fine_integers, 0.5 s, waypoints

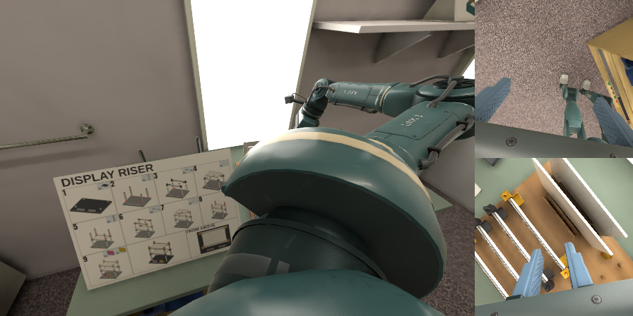R 147 -699 180, 34 7 -94, 20 -98 0, 30. L 415 340 300, 0 0 -100, 0 -100 0, 110. Base. Head -64 38. Camera 67 -77 568, 34 -71 -62, -90 -44 0
14720,-69884,18012,-30441,-3047,-5467,2950,41495,33952,30021,31407,7,-6,11000,0,0,0,-11173,6690

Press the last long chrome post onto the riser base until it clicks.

106,-72528,15882,-29165,-7613,-5153,2950,41507,33942,29981,31413,7,-6,11000,-10,-9,-1,-11170,6691
